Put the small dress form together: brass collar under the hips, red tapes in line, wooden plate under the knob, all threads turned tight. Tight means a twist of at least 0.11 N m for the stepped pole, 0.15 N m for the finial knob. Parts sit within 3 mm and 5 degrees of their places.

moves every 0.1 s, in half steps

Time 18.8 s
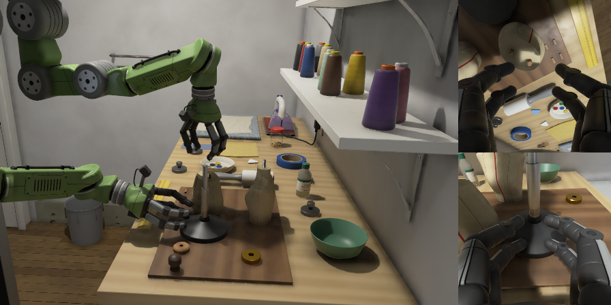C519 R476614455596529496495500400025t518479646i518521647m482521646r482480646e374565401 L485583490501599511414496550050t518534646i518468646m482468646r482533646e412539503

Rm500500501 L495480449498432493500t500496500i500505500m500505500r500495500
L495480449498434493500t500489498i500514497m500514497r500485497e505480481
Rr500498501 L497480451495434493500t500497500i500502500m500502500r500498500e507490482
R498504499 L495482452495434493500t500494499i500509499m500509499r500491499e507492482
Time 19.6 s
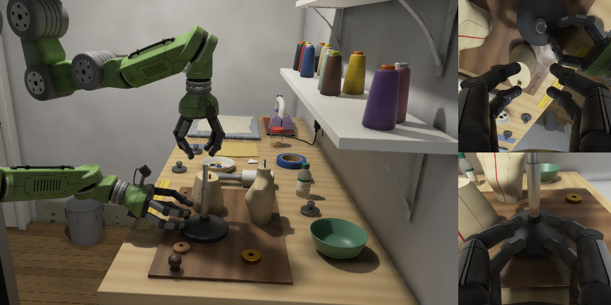C519 R476613455596529496496500400025t518479646i518521647m482521647r482479647e374565401 L483576468501600507410504456036t518526647i518474646m482474646r482526646e414532495

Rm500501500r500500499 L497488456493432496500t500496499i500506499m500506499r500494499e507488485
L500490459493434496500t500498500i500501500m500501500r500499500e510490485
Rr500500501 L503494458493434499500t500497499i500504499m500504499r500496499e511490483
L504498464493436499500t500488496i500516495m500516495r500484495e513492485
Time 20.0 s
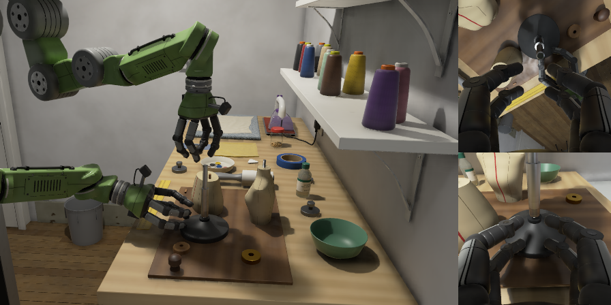C519 R476614455596529496496500400025t518479646i518521647m482521646r482479646e374566401 L484575459500600502441502419028t518522646i518478646m482478646r482522646e416530491

L503500471496448499500t500498500i500502500m500502500r500498500e509496489
L502500481497464500500t500492498i500511497m500511497r500489497e506498492
L500498490497480500500t500505503i500493503m500493503r500508503
Lt500505502
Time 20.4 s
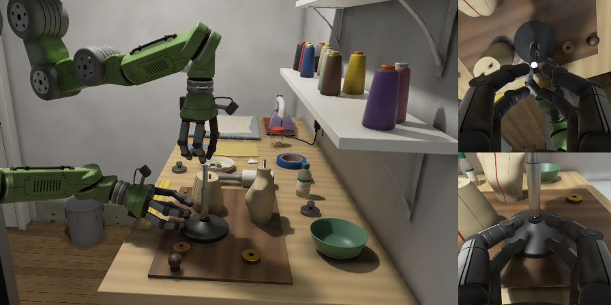C519 R476614455596529496496500400025t518479646i518521647m482521646r482479647e373566401 L485575455499600500462500408018t518518646i518484645m482484645r482516645e418529489

Lt500506502
Li500496501m500496501
hold
Rr500499500
L500500503
Rm500501501 L499500504
